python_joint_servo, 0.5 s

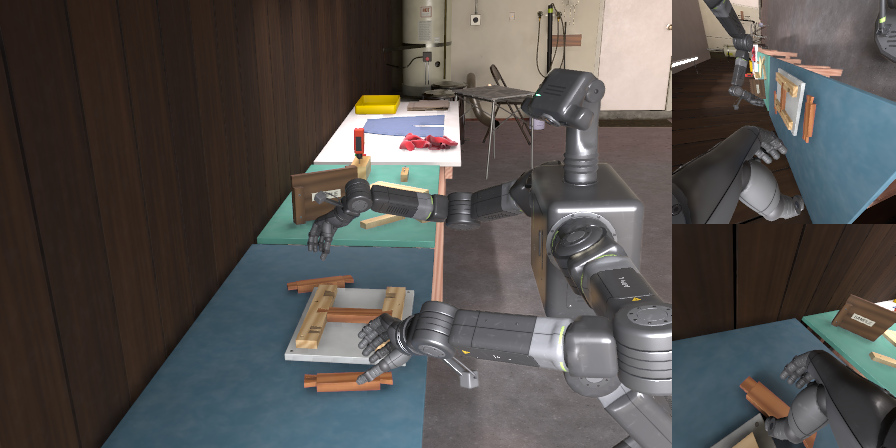R joints 54 45 -39 84 28 -80 82, 623 -392 122, 27 18 -94, 58 -82 1, 56, tips 15 12 125, 21 83 125, 4 83 125, -12 83 121, -28 86 109. L joints 62 97 -69 124 129 -32 -111, 402 314 192, 74 -8 -67, 11 99 0, 62, tips 15 -8 125, 21 -85 125, 4 -86 126, -12 -85 122, -28 -87 109. Torso joints 288. Base. Camera 275 1370 842, 15 -93 -34, -99 -15 -4
right.servo_j([0.935, 0.788, -0.685, 1.461, 0.484, -1.395, 1.425])
right.gripper.move(0.056)
right.move_thumb(0.015, 0.012, 0.125)
right.move_index(0.021, 0.083, 0.125)
right.move_middle(0.004, 0.083, 0.125)
right.move_ring(-0.012, 0.083, 0.121)
right.move_little(-0.028, 0.086, 0.109)
left.servo_j([1.080, 1.701, -1.197, 2.160, 2.251, -0.561, -1.945])
left.gripper.move(0.062)
left.move_thumb(0.015, -0.008, 0.125)
left.move_index(0.021, -0.085, 0.125)
left.move_middle(0.004, -0.086, 0.126)
left.move_ring(-0.012, -0.085, 0.122)
left.move_little(-0.028, -0.087, 0.109)
torso.move(0.288)
base.move(0.000, 0.000, 0.000)

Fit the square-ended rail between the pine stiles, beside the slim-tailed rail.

right.servo_j([0.965, 0.652, -0.716, 1.265, 0.315, -1.463, 1.616])
right.move_thumb(0.015, 0.011, 0.125)
right.move_index(0.021, 0.082, 0.125)
right.move_middle(0.004, 0.083, 0.126)
left.move_index(0.021, -0.086, 0.125)
left.move_middle(0.004, -0.086, 0.125)
